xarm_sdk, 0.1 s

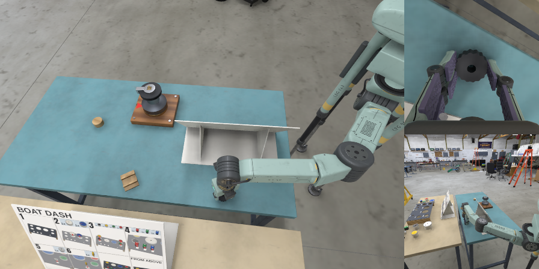R 861 -186 22, 0 0 -100, 92 -39 0, 42. Base. Camera 1071 -52 858, -35 -40 -85, -73 68 -3
arm.set_servo_cartesian([861.3, -185.8, 22.1, 179.9, 0.0, 67.0])
arm.set_gripper_position(301)
base.move(0.0, 0.0, 0.0)

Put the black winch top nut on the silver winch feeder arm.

arm.set_gripper_position(260)
base.move(-0.1, -0.2, 0.0)
